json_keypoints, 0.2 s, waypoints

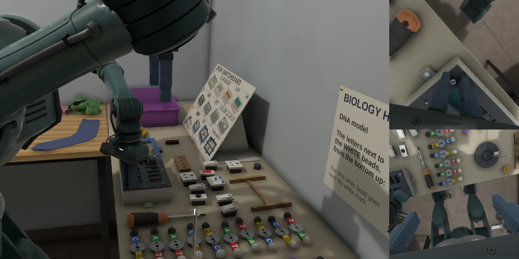R 349 -51 389, 0 0 -100, 0 -100 0, 110. L 304 184 63, 0 1 -100, -56 83 1, 15. Base. Camera 244 -726 562, 24 91 -35, 97 -24 4
{"right": {"points": [348.6, -50.7, 508.6, 348.7, 14.5, 388.6, 348.5, -115.5, 388.5]}, "left": {"points": [304.8, 183.6, 183.1, 294.5, 198.6, 63.3, 314.1, 170.0, 63.0]}, "base": [0.0, 0.0, 0.000]}

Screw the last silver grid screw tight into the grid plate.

{"right": {"points": [349.0, -50.5, 508.6, 349.1, 14.6, 388.7, 348.9, -115.4, 388.6]}, "left": {"points": [306.4, 184.6, 182.6, 290.2, 193.2, 62.8, 320.8, 176.8, 62.5]}, "base": [-0.1, 0.0, 0.000]}
